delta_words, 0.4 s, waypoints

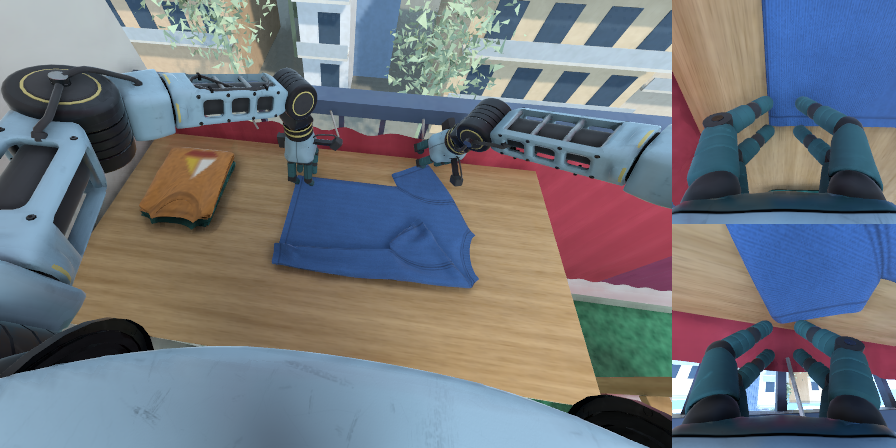R 240 514 491, -8 86 50, -99 0 -16, 22, tips 18 -19 131, 19 18 131, -19 18 131, -19 -19 131. L -77 528 445, 0 100 0, -14 0 -99, 22, tips 18 19 131, 19 -19 131, -19 -19 131, -19 19 131. Base. Head 8 60. Camera 561, 0 87 50, 100 0 0

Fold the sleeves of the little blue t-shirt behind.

R right 1 down 21 away 3 tipright 1 close 1i500500500m500500500r500500500 L left 1 down 16 away 2 tipaway 0t500500501i500500500m500500500r500501500 B500500500
